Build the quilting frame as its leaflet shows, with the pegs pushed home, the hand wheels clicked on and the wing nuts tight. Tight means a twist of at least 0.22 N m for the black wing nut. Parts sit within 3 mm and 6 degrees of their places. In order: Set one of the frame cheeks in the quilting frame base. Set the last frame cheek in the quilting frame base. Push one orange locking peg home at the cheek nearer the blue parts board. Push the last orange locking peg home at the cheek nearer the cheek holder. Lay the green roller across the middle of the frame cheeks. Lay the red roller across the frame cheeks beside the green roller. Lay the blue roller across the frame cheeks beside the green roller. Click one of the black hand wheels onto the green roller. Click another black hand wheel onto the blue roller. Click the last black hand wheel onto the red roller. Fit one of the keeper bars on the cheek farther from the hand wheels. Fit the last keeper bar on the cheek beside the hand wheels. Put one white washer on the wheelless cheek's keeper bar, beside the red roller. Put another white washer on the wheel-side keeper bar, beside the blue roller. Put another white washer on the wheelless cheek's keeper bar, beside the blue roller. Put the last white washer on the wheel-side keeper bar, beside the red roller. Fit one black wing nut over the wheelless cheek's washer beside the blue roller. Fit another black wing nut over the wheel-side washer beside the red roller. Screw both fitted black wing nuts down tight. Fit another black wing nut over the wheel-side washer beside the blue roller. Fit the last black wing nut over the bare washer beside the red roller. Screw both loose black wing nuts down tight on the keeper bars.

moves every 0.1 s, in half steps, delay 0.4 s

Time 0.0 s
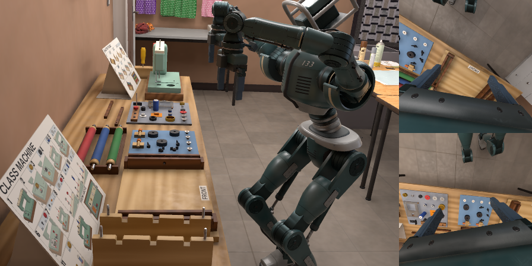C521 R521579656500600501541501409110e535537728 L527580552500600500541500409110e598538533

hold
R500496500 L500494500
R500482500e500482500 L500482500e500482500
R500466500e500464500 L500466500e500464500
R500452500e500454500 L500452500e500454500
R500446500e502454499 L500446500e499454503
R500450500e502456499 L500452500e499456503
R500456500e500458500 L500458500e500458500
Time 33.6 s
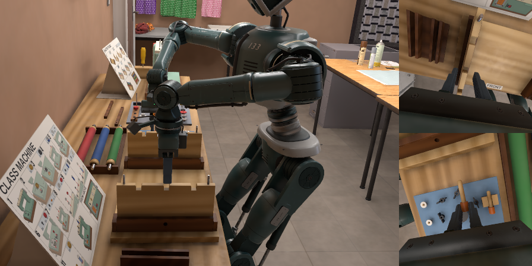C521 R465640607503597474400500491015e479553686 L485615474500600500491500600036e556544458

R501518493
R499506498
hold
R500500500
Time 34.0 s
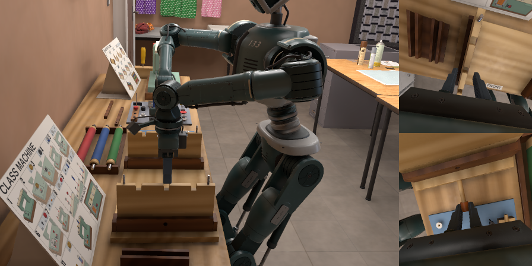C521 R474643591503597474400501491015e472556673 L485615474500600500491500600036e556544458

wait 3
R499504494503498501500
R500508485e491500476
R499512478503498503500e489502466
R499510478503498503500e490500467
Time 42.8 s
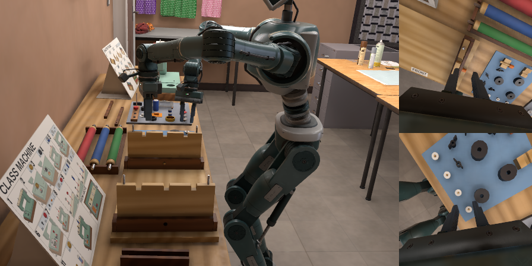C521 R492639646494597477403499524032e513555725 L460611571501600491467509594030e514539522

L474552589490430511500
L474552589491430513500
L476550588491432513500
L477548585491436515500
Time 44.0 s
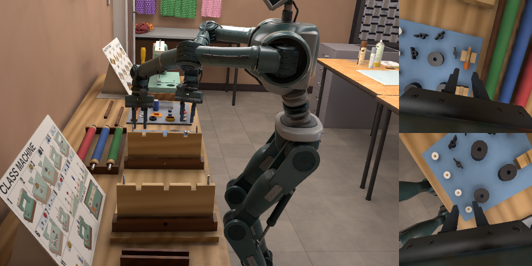C521 R492639646494597477403499524032e513555725 L447639620503597475400501491030e493558583

hold
L498514496
L497530493
L498548490498500501500
L499554487
L500548487
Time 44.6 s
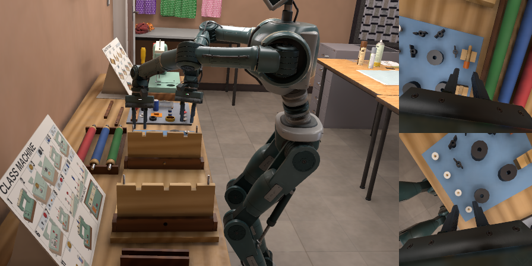C521 R492639646494597477403500524032e513555725 L447639620503597474400500491030e493558584

L499536489
L502520495
hold
hold
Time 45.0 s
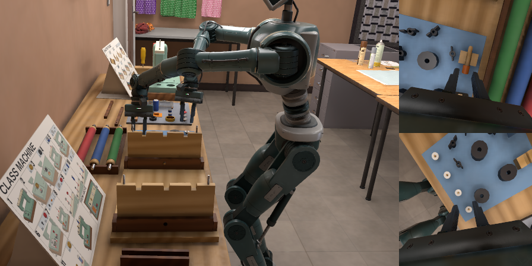C521 R492639646494597477403500524032e513555725 L446649618502596474400500491030e494564585

L498498501500498500470
hold
L500500500
hold
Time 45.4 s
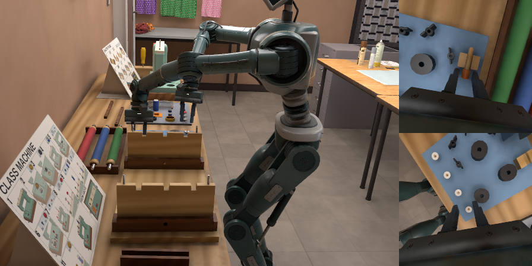C521 R492639646494597477403499524032e513555725 L446653617502596474400500491030e494567585

hold
hold
hold
hold
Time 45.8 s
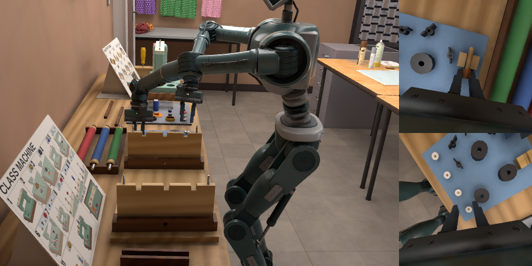C521 R492639646494597477403499524032e513555725 L446653617503596474400500490016e494567585

R500486500 L500484500
R500466500 L500466500499504498500
R500438500 L498448496504520494500
R500416500 L498444495506538489500
R498402501 L492448488510558482500
R499398498 L494458487512574479500
R497396499e515446509 L493462485514582478500
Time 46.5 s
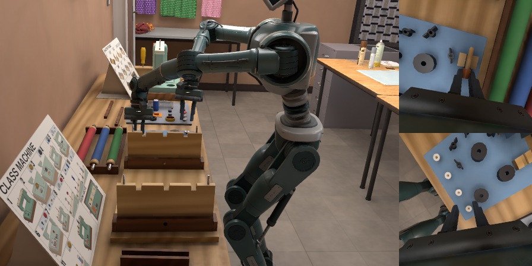C521 R492636646494597477403499524032e513554725 L446649617503596473400500491015e494565584

R500400500e516446506 L492462486515584480500
R500400500e517448503 L491462484516586482500
R500408500 L493462485515584484500
R497428499 L493462485516586486500
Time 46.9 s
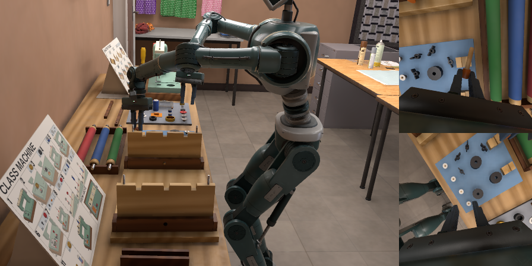C521 R492616646494597477403499524032e516544728 L445639615504598479405511531015e493558577

R497452499 L492462486517586488500e501484473
R500478500 L492462486517586490500e503482472
L492462486517586490500
L493462485518588492500
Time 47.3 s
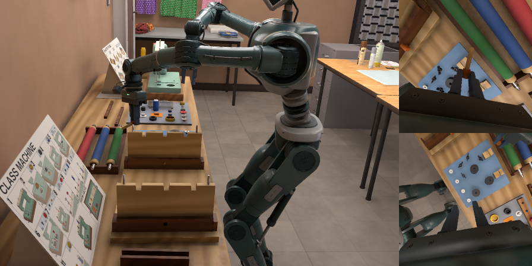C521 R492596646494597477403499524032e519534729 L444631612506599487442515580015e493554570

L493462485519588494500
L493462485518586496500
L491462484519586498500
L492462486520586500500
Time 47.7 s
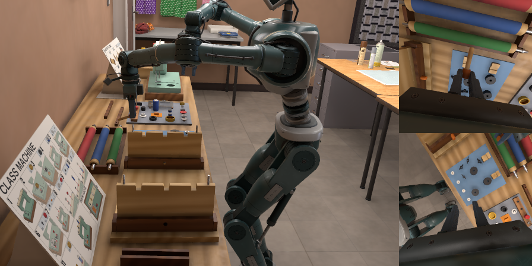C521 R492589646494597477403500524032e520531729 L442622609508600494501505600015e493551564

L493462485521584502500
L493462485521586503500
L492462486521586503500
L492462486520584506500
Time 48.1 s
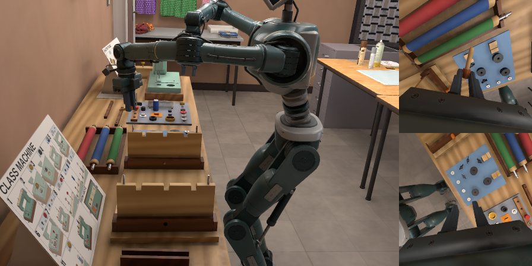C521 R492589646494597477403500524032e520531729 L440614606510599502561492579015e494550559

L492462486521584508500
L493462485522586510500
L493464485523582512500
L495470489518568511500
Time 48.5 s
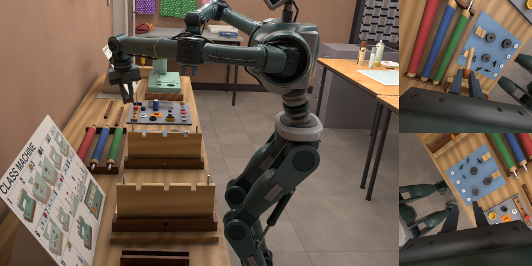C521 R492589646494597477403500524032e520531729 L439606603512599511595485527015e495549556

L495478494513550509500
L497488497506528504500
L499496498503510501500
hold
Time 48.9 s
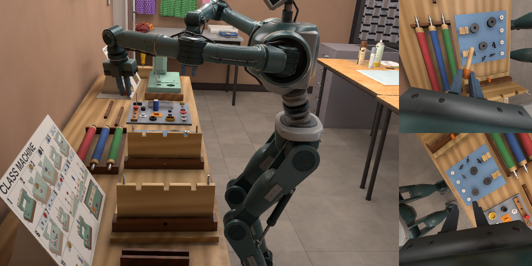C521 R492589646494597477403500524032e520531729 L437598600514597519594493466015e495548553

hold
B500501501
B501505507
L500500500 B501512520
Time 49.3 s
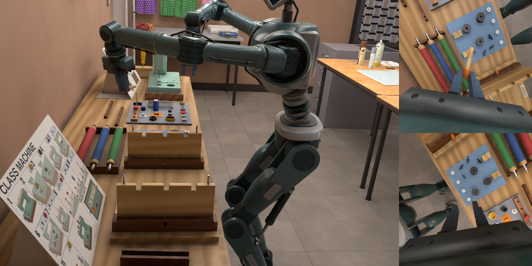C521 R492589646494597477403500524032e520531729 L437595599515597521583499444015e495548554

B501520533
B501527543
B502531549
B502531549
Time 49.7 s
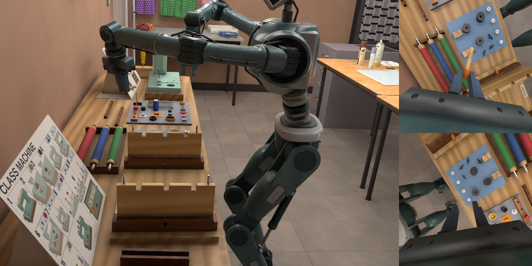C521 R492589645494597477403500523032e520531728 L437595597515597521583500445015e496548552

B502528545
R500500500 B501522536
B501514524
B500507512
